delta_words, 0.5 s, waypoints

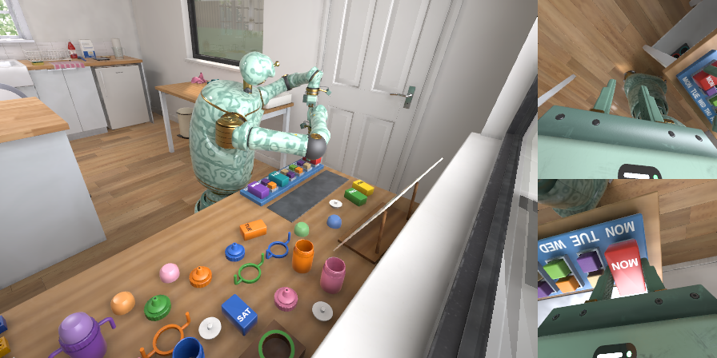R 230 552 1145, 0 100 0, 67 0 74, 44. L 238 429 1389, 1 100 0, -16 0 -99, 39. Base. Camera 1411, 2 51 86, 100 -4 0

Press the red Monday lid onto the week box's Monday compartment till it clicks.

R down 27 tipaway 0 close 10 L right 0 B500500500
